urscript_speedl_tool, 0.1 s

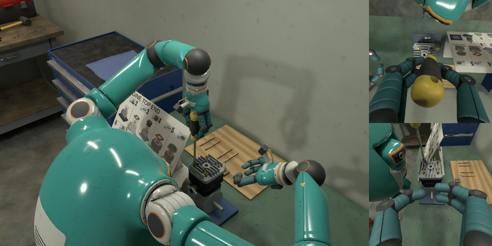R 172 730 728, -59 56 58, 71 1 70, 16, tips 0 -17 129, 12 16 130, -12 16 131. L 38 646 827, 1 100 1, -64 0 77, 15, tips 0 17 145, 12 -18 147, -12 -10 145. Base. Camera 1017, 0 60 80, 100 0 0

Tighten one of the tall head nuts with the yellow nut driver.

speedl(in_tool([0.000, 0.000, 0.000, 0.00, 0.00, 0.00]), a=5) # right
rq_move(223) # right
set_thumb([0.000, 0.000, 0.000]) # right
set_index([0.000, 0.000, 0.000]) # right
set_middle([0.000, 0.000, 0.000]) # right
speedl(in_tool([0.000, 0.000, 0.000, 0.00, 0.00, -0.21]), a=5) # left
rq_move(253) # left
set_thumb([0.000, 0.041, 0.010]) # left
set_index([0.000, -0.055, 0.015]) # left
set_middle([0.000, -0.013, 0.004]) # left
set_base([0.000, 0.000, 0.00])
